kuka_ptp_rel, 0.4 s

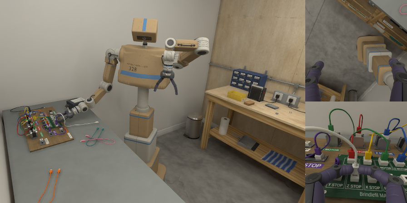R joints 1 9 15 61 16 6 104, 451 -560 47, 79 -55 -27, -57 -82 2, 6, tips 0 -13 130, 0 10 131. L joints 130 40 -104 124 -83 32 -99, 313 264 379, 0 0 -100, 0 -100 0, 126, tips 0 75 146, 0 -74 147. Torso joints 717. Base. Camera 1541 517 814, -89 -25 -38, -29 95 6

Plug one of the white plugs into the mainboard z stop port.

R: PTP_REL {A1 0.78, A2 0.10, A3 0.03, A4 -0.45, A5 -0.22, A6 -2.22, A7 -0.35}
R: GRIP(0.0)
L: PTP_REL {A1 -0.05, A2 -0.11, A3 -0.06, A4 -0.23, A5 -0.02, A6 -0.02, A7 -0.15}
